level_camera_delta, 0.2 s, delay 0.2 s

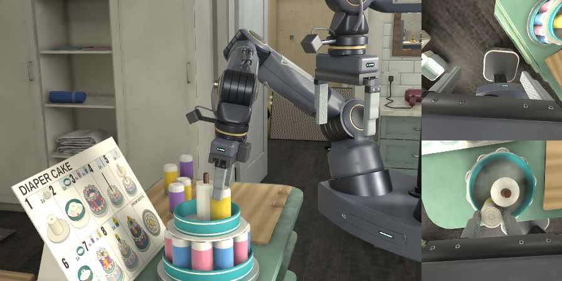R 14 373 1114, -17 98 5, 30 0 95, 40. L 234 200 968, 0 100 0, -50 0 87, 110. Base. Camera 576, 0 23 97, 100 2 0

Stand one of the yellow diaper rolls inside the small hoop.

R500500500500500500515 L500500500500500500500 B500500500
